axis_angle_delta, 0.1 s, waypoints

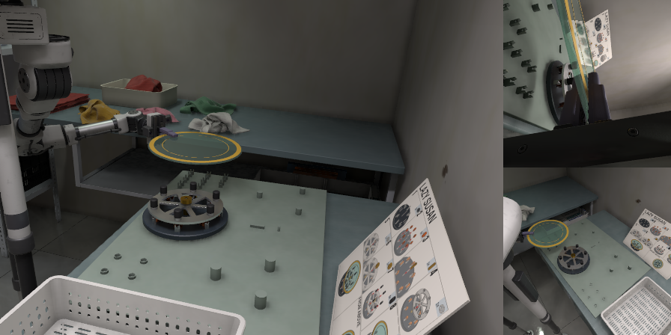R 620 43 154, 23 -97 -3, 1 -3 100, 5. Base. Camera 39 -1178 579, 56 74 -36, 81 -58 7

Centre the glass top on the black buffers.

position: -2.7 -6.1 0.6; rotation: -0.49 -0.14 -0.86 4.0; gripper: 0.0
base: 0.0 0.0 0.0
